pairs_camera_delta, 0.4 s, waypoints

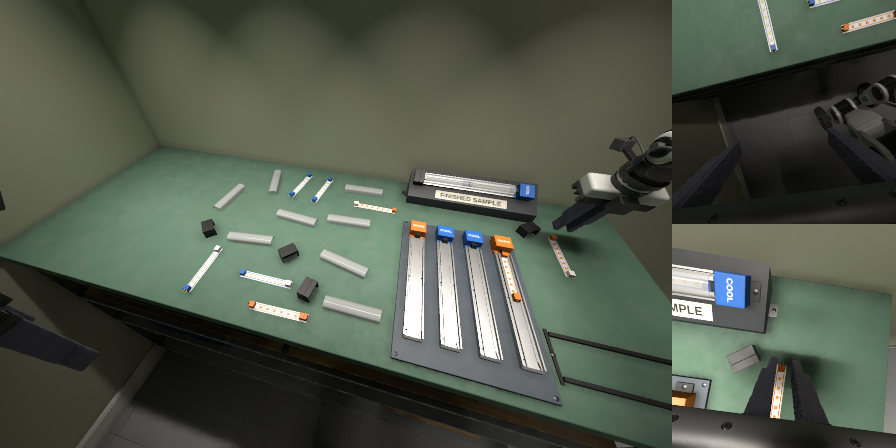R 596 3 620, 7 49 87, 97 18 -18, 21. L -400 160 331, 0 70 72, 94 25 -24, 128. Base. Head 0 46. Camera 501, 0 -70 -72

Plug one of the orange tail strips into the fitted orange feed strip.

R: position x=-3 y=+21 z=+23 rotation rx=-4.7 ry=-1.3 rz=+0.5 | L: position x=+0 y=+0 z=+0
